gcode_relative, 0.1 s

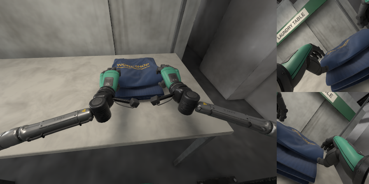R 571 -162 128, 71 6 -70, 69 6 72, 39, tips 15 20 124, 21 74 126, 4 74 125, -12 74 122, -28 77 110. L 571 41 124, 71 -8 -70, -70 8 -71, 40, tips 15 -19 124, 21 -74 126, 4 -74 125, -13 -75 121, -27 -77 109. Base. Head -6 36. Camera 158 -9 461, 70 -8 -71, -10 -99 2

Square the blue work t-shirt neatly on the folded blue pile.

T1 G91 G1 X2.2 Y-0.2 Z-3.5 A0.0 B0.5 C0.0 S39.2
T2 G91 G1 X1.1 Y-0.2 Z-3.7 A0.1 B1.0 C0.0 S39.7
